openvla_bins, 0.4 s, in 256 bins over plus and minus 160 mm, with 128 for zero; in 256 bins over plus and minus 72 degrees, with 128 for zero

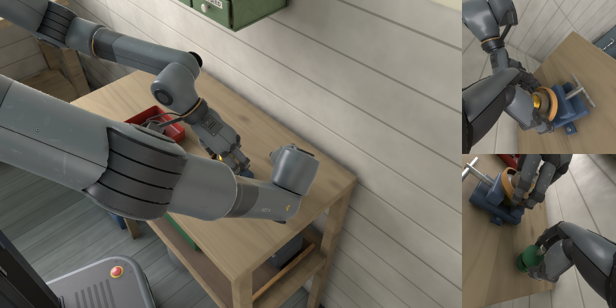R 136 61 929, 32 55 77, -24 -74 62, 41, tips 17 17 123, 26 77 125, 6 72 124, -14 43 56. L -13 15 951, 22 49 84, -75 -46 47, 73, tips 17 0 124, 28 -90 125, 6 -90 124, -14 -43 56. Base. Camera 788, -4 -69 -73

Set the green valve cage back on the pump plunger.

128 128 128 128 128 128 68 128 128 128 128 128 128 128 128 128 128 128 128 127 111 110 128 128 128 231 128 131 128 129 122 128 128 121 128 128 130 134 128 128 128
